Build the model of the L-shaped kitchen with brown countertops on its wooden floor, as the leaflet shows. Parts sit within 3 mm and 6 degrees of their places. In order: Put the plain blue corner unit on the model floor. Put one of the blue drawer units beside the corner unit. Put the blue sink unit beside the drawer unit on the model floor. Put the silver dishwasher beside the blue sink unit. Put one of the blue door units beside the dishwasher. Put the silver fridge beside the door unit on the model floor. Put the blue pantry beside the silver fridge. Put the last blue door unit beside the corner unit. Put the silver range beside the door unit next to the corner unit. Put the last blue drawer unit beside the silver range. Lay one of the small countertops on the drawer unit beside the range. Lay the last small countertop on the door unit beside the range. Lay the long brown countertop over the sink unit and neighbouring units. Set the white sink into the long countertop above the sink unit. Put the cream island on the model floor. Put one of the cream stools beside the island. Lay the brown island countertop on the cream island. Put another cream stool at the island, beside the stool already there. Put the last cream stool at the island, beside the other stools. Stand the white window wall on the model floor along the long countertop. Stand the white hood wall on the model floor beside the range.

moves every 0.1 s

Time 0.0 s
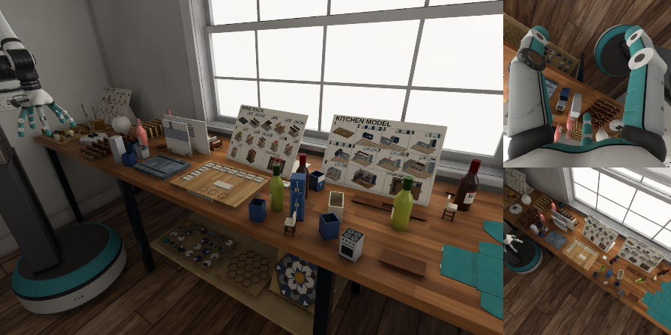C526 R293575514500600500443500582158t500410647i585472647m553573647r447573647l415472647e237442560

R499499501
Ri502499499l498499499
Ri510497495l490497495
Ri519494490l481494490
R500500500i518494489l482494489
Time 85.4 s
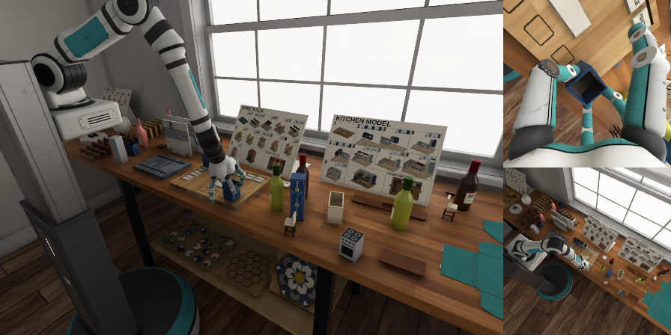C526 R475634478521593530581501441049t500468647i589471645m519527646r481526646l411471645e426480465

R498505500
R498504500
hold
hold
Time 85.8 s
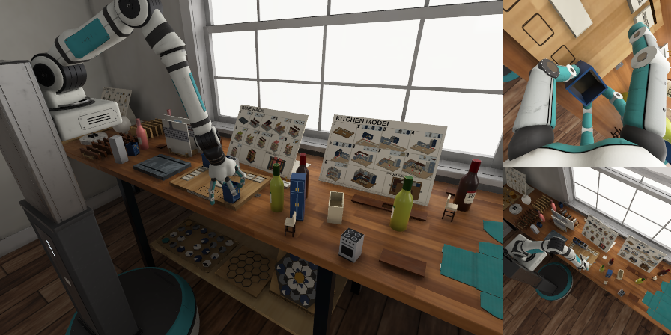C526 R475635478521593530581501441049t500468647i589471645m519526646r481526646l411471645e427482465

R499499500
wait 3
Rt500510497m499493498r502492498
Rt500503499m500498499r500498499
Rt500499500m500501500r500501500
hold
Rm501500500r499500500
Rt500499500m501500500r499500500
Rt500497500m503502500r497502500
Rt500496499m503504500r496504500
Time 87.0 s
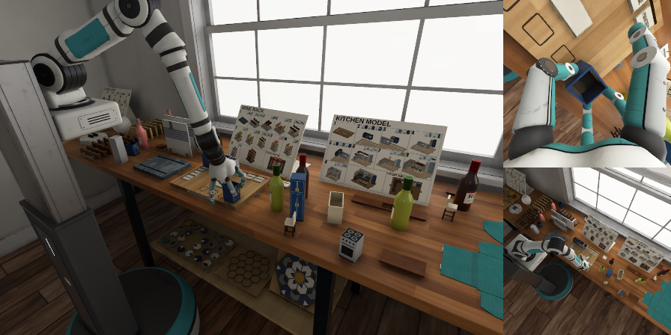C526 R475635478521593530581501441056t500464647i589471645m521529646r479529646l411471645e427482465

Rm502503500r498503500
Rt500498500i511496494m501501500l489496494
R499497500t500498500i513496492m501501500r499502500l487496492
R499492500t500498500i516495490m502502500r498502500l487496492
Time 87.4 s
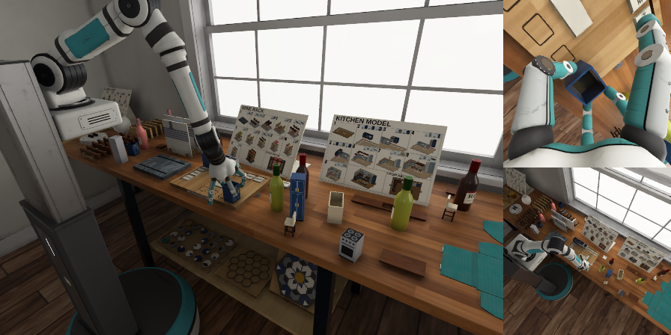C526 R475635478521593530581501441062t500461646i599468639m523531646r477532646l401468639e426481465

R499485500t500498500i514495490l488496492
R499481500i511496492l491497494
R499479500t500498500m501502500r498502500l492498494
R499480501497500502500t500498500l496499496
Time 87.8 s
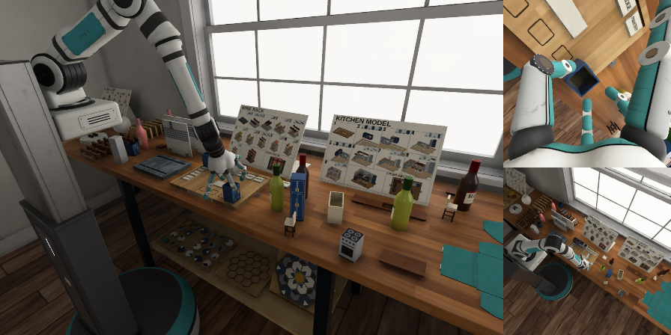C526 R475627478521593530581501441067t500458646i612463630m524534646r475534646l389464631e423476465

R499482501495500504500i501500499
R500487502493500505500l497499497
R500492501492500506500
R500495501491500506500l496499496
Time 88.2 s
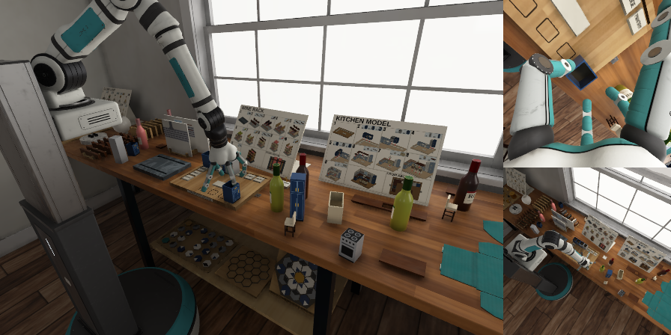C526 R475622478513597519581501441069t500457646i613463629m525534646r475535646l389464631e421471470

R499496501490500507500l497499497
R499495502489500507500
R500494501488500509500
R501493501485500511500
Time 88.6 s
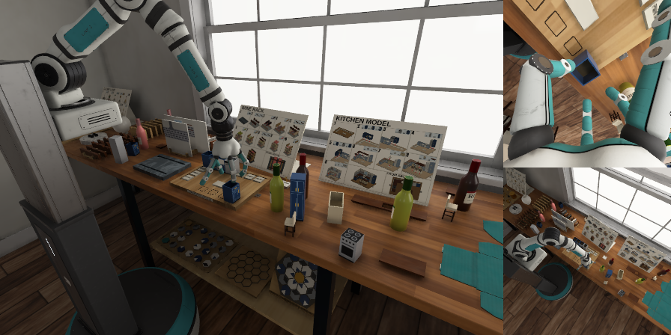C526 R475620478501600503581501442069t500457646i613463629m525534646r475535646l389464631e421471476

R500493501482501513500
R502493503479501514500
R504494503477500515500
R502496502483500511500
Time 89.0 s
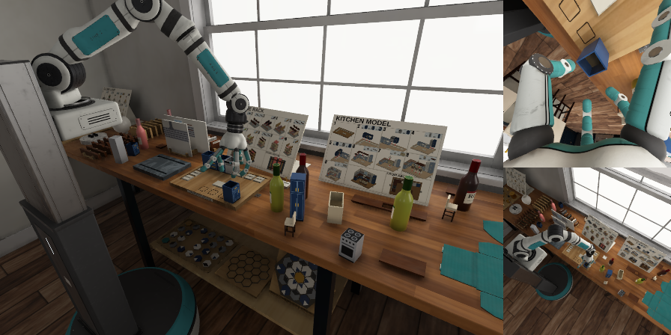C526 R476618478481595474581500441069t500457646i613463629m525534646r475535646l388464630e425477486

hold
R498499499
hold
R499499500500500500500
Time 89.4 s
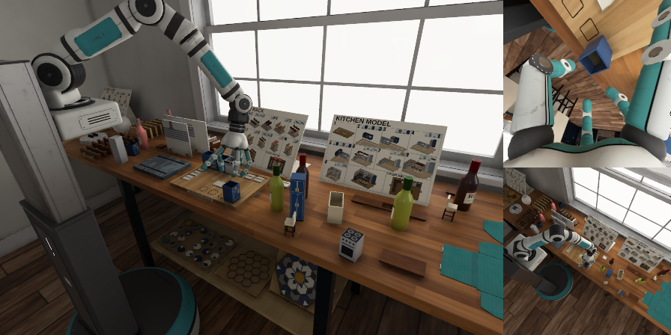C526 R476618478479593471581500441069t500457646i613463629m525534646r475535646l388464630e426480488

R499499501
R499500501
R498507500
R497515500
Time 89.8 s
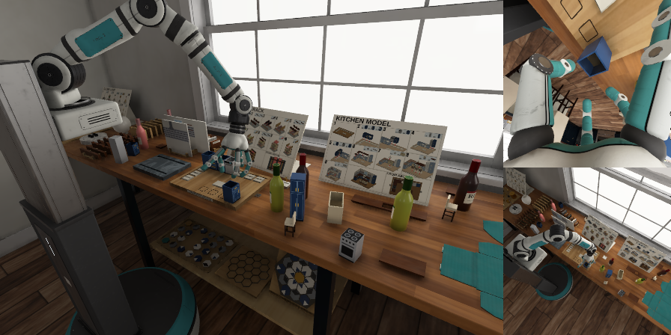C526 R476620478479593471581500441069t500457646i613463629m525534646r475535646l388464630e427481488

R497522500
R498525500
R498525500
R498521500t500501500r501500500l499499499
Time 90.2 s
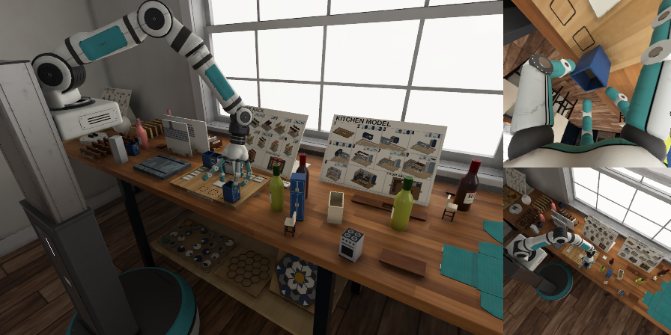C526 R476631478478593471581500441069t500457646i613463629m525534646r475535646l388464631e430488488

R499515500t500505500m498497500r503497500
R499510500t500508500m496494500r505494500
R498506499t500510500m494491500r506492500l499500499
Rt500510500m494491500r506491500
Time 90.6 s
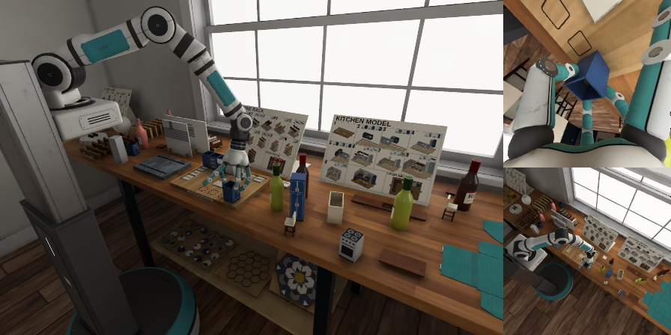C526 R476635478479593471581500441053t500466647i613463629m520528646r480529646l388463630e432493489

R499499500t500505500m498497500r502496500
Rt500502499r500499499
Rt500507496i496501503m497495497r503495497l501500500
Rt500512494i494502505m494491496r506491496l504501503
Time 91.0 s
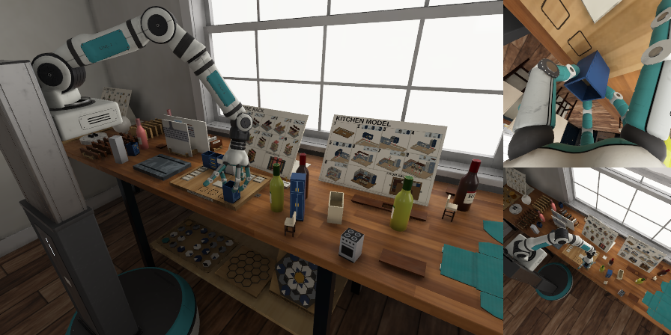C526 R476635478479593471581500441050t500467646i610464631m519527646r481528646l391464633e431493489

Rt500513494i494502505m494490496r506491496l506502505
Rt500513495i494502505r505491497l505502504
R499498500i494502505m497490496r503491497l503501502
R499492501i494502504r502491497l501501501
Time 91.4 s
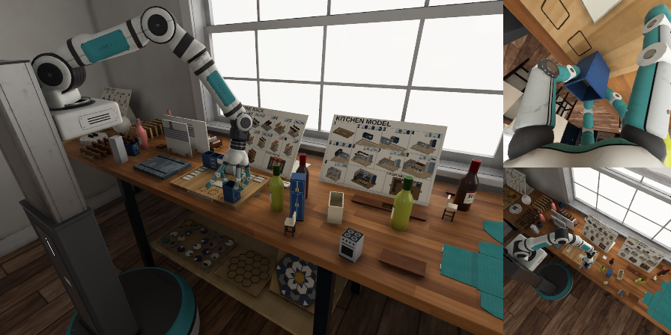C526 R476635479479593471581500441047t500468646i603466637m517527646r483527646l401468641e431493489

R500485503500502500500i494502504r501491497
R500482508500506499500i494502504m499490497l499500499
R500484512501510498500i493502504r501491497
R502485520502516496500i493502504
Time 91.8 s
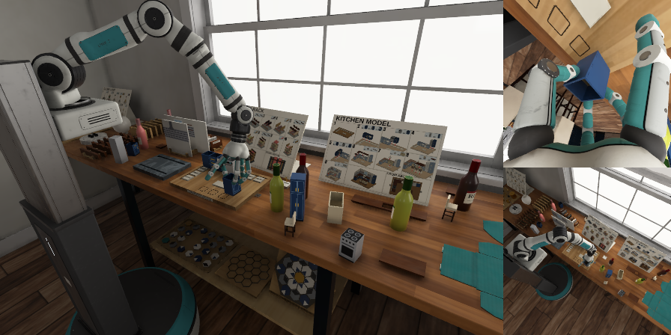C526 R477628483478594474574499432048t500468646i595469642m517526646r483527645l401468640e430488489

R504485526503523495500i494502503l503501502
R505483533503531495500i495502503m499490497r500491498l504501503
R506483538503538496500
R506484540504542498500m500489497r500490498l501500500
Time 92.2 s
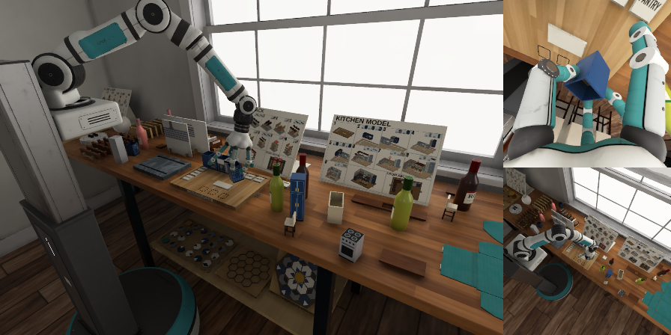C526 R479622498476596490533498405048t500468646i590471645m517526646r483526646l404469642e428485492

R506484540504543500500r500490497l497499498
R507484540503542501500
R506484540503541503500
R505488536503536504500
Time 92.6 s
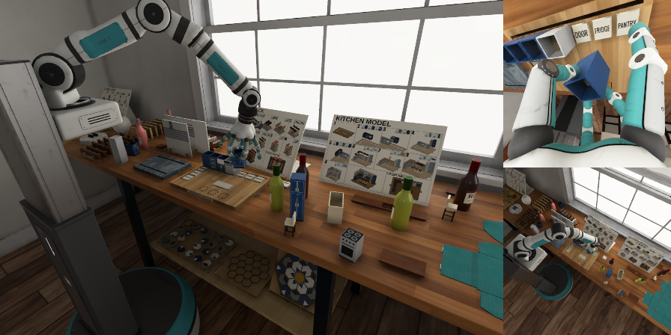C526 R483615516473596510472502404048t500467646i589471645m518526646r483526646l401468641e427485494

R505494531502529504500m501489496r498490497
R503504524502522505500
R502513518502516504500
R501522511501511502500
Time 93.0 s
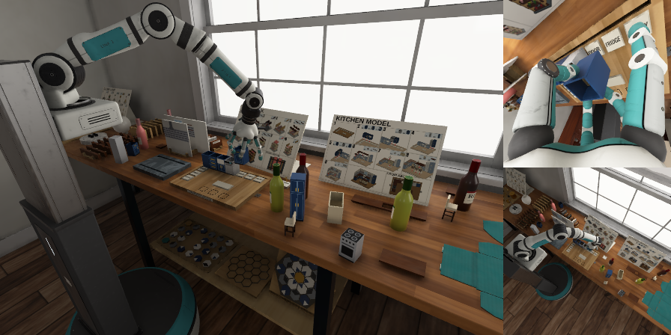C526 R484619526471594520444501417047t500467647i589471645m518526645r483526645l401468640e429490496

R500528506500507501500
R499528502m502489497
R499525500
R499515499
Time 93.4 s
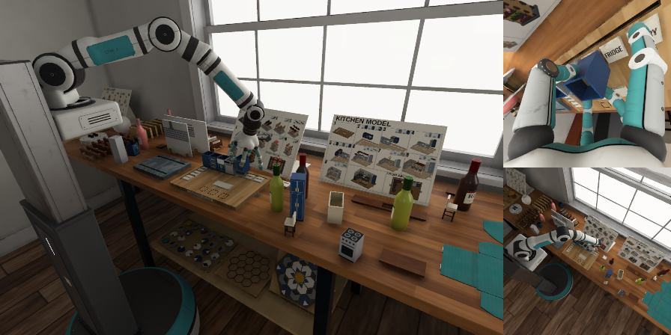C526 R485630527471593521441500419047t500467647i589471645m518525645r483526645l401468640e432499497

R499506500m502489498r497490498
hold
hold
hold
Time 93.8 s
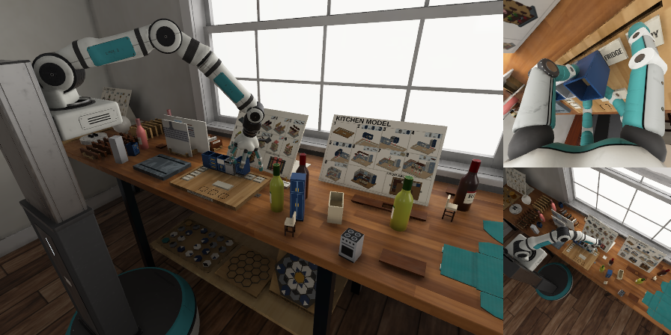C526 R485631527472594521441500419048t500467647i589471645m518525646r482526646l401468640e432500497

R498499500501500500500
R496501500
R495502500502501500500t500515494m503489497r496490498
R495503501
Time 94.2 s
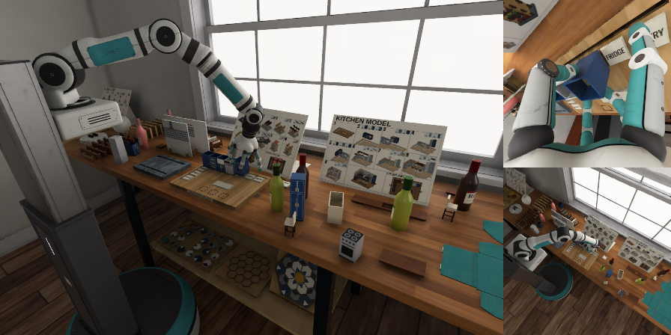C526 R483632528472593523440502420048t500467647i589471645m519525646r481526646l401468640e432500497

R496503501502501500500
R495503502
R496504501
R497505500
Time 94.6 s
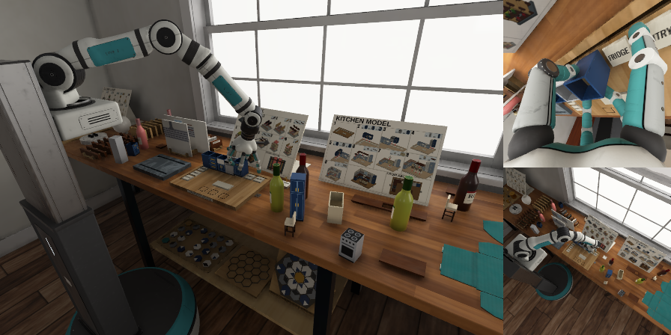C526 R482634528472593525440503420048t500467647i589471645m519525646r481526646l401468640e432501497

R499505500
R499504500
hold
hold
R499499500
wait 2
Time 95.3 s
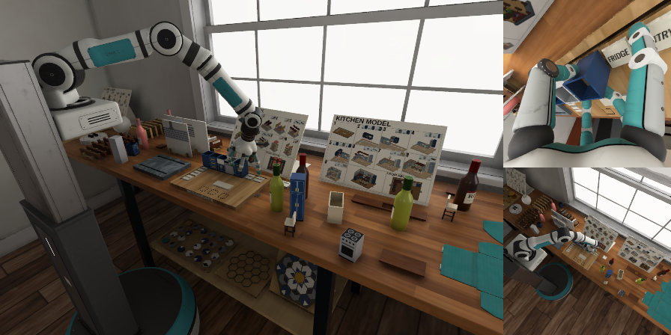C526 R482635528471593525440503420049t500466647i589471645m519525646r481526646l401468640e433502497

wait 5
Rt500512495m502492498r500494498
Rt500504499m501497500r500498500
Rt500499500m501500500r499500500
Rm501500500r499500500
Rt500499500m501500500r499500500
Rm501501500r499501500
Rt500497500m502502500r497502500
Rt500496500m503504500r496504500
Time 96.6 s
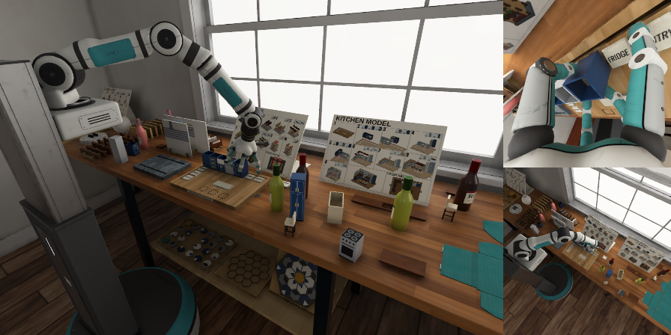C526 R482635528472593525440503420055t500463647i589471645m521528646r479528646l401468640e433502497

Rm502503500r497503500
Ri509497495r499502500l495498496
R499497499i513496492m501501500r500501500l491497493
R499492499t500499499i513496492m502503500r499502500l493498494
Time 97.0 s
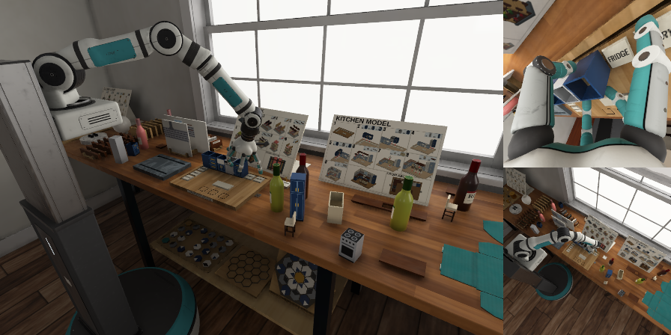C526 R482635528472593525440503420061t500460647i598468640m522531646r477531646l396466637e433502497

R499486500i513496491r499502500
R498480500t500499500i511496491l494498495
R498477500t500498500i508497493m501502500r499502500l493498494
R497476500501499500500t500497500m501502500r499502500l495498495
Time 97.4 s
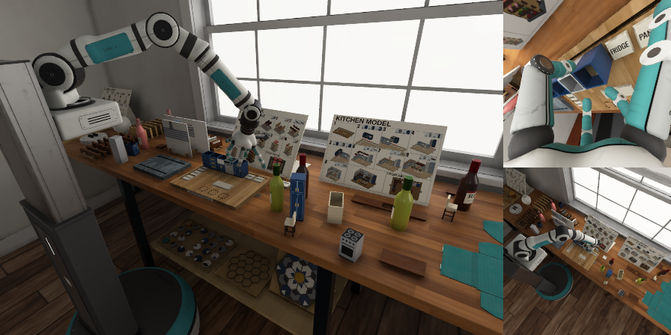C526 R482627528472593525440503420067t500458647i611464631m524533646r476533647l389464631e431496497

R495477501501498499500t500498500r499502500
R490477503500497499500l497499497
R483478506500495498500i501500499l498499498
R472481511501493497500
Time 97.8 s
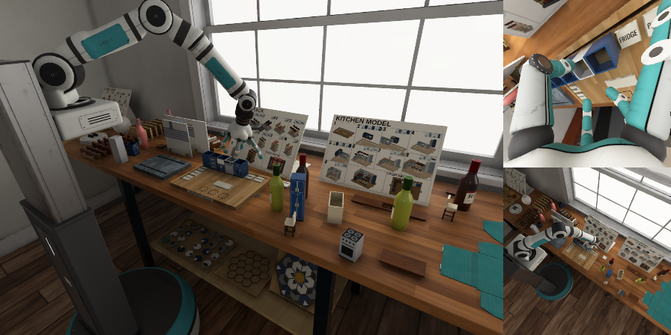C526 R477618530473593524445506417069t500457647i612463629m525535646r475535647l390464632e427486497

R461485515501491497500l496499496
R450490520500488496500l496499496
R443494522501486495500
R439495523501484495500
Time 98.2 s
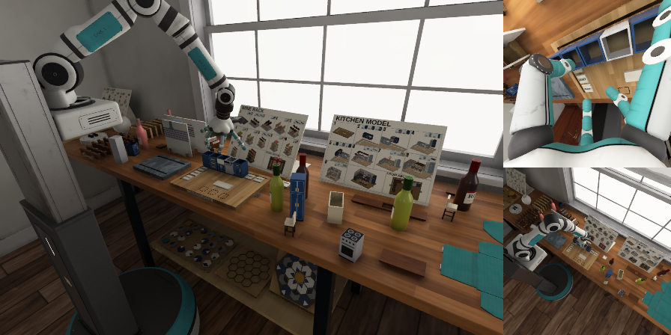C526 R456614539475595520462510408070t500457647i613463629m525535646r475535647l390464632e418473504

R438495523501483495500
R439495524501482494500
R439495523501481494500
R439495523500480495500
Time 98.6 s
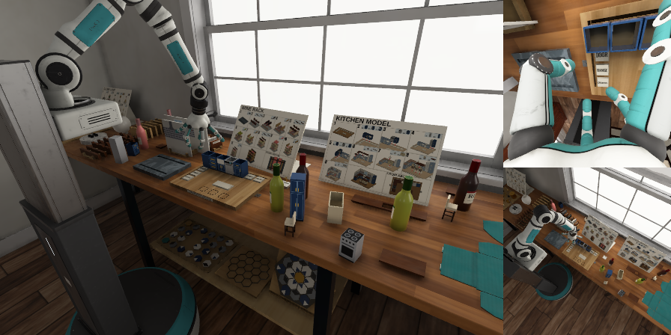C526 R430612550479597515489512401070t500457647i613463629m525535646r475535647l390464632e405463513

R439495523500480495500
R440495523500479495500
R440495523500479496500
R440496523500479496500
